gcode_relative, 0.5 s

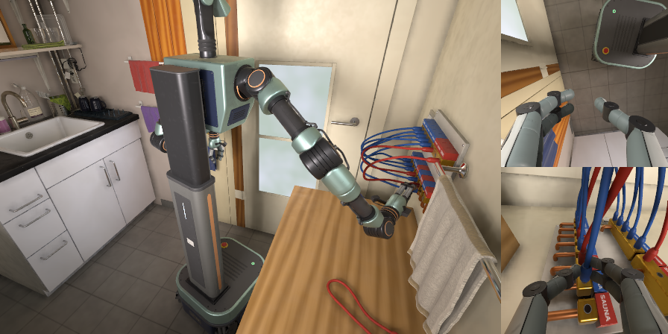R 311 -737 962, 97 -18 13, -12 8 99, 9, tips 0 -12 144, 12 13 146, -12 14 146. L 278 257 786, 0 0 -100, -99 -10 0, 29, tips 0 24 146, 12 -23 147, -12 -23 146. Base. Camera -645 -751 1523, 67 54 -51, 62 -79 -2

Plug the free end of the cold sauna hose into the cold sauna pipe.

T1 G91 G1 X7.1 Y-20.2 Z1.4 A-0.1 B0.0 C-0.6 S0.0
T1 M100 (thumb) 0.0 8.9 -8.0
T1 M100 (index) 0.0 -7.4 -4.9
T1 M100 (middle) 0.0 -7.1 -4.9
T2 G91 G1 X-0.4 Y1.4 Z-0.3 A-0.1 B-0.1 C0.0 S29.2
M100 (base) -0.2 0.4 0.0
